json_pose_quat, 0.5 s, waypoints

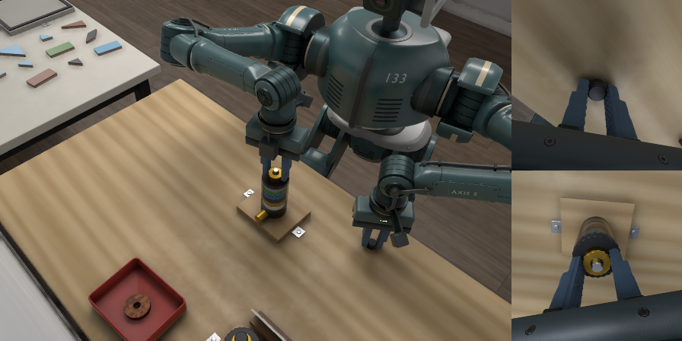R 401 -67 964, -1 2 -100, -8 100 2, 30. L 364 155 836, 0 -1 -100, 39 -92 1, 20. Base. Camera 943 215 1639, -57 -35 -74, -53 85 1
{"right": {"position": [0.401, -0.067, 0.964], "rotation": [0.006, 0.039, -0.999, -0.010], "gripper": 0.030}, "left": {"position": [0.364, 0.155, 0.836], "rotation": [0.004, 0.980, 0.198, 0.002], "gripper": 0.020}, "base": [0.000, 0.000, 0.000]}

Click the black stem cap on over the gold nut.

{"right": {"position": [0.401, -0.068, 0.964], "rotation": [0.009, -0.477, -0.879, -0.004], "gripper": 0.000}, "left": {"position": [0.364, 0.155, 0.835], "rotation": [0.003, 0.980, 0.198, 0.001], "gripper": 0.000}}
